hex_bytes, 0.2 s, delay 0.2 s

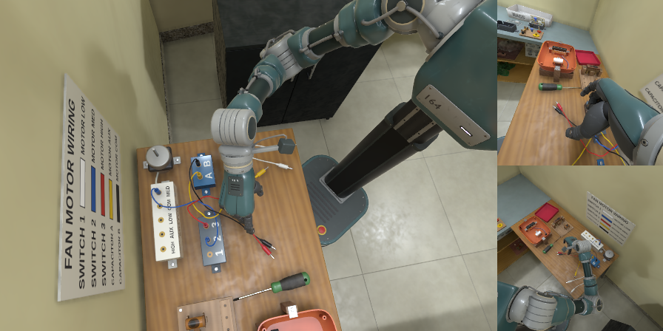R 55 681 127, 32 94 -12, -23 -5 -97, 53, tips 15 0 124, 15 93 125, 7 43 74, -10 40 66, -21 39 60. Base. Camera 865, 5 94 33, 100 -6 0

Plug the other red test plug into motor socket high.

845881A017738799A6732800800800800800800800800800800800800800800800800800800
